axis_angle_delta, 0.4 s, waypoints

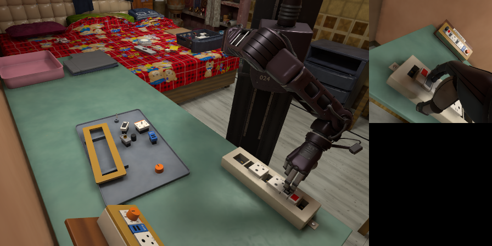R 466 93 64, 1 -1 -100, 80 -60 2, 54, tips 13 6 104, 20 73 105, 5 73 106, -8 34 55, -18 33 50. Base. Camera 976 -115 568, -79 -20 -58, -27 96 4

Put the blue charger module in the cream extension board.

position: 0.0 -0.1 0.5; rotation: 0.58 0.81 -0.01 1.0; gripper: 5.4; thumb: 0.0 -0.1 0.0; index: 0.0 0.0 0.0; middle: 0.0 0.0 -0.1; ring: 0.0 0.0 0.0; little: 0.0 0.0 0.0
base: 0.0 0.0 0.0
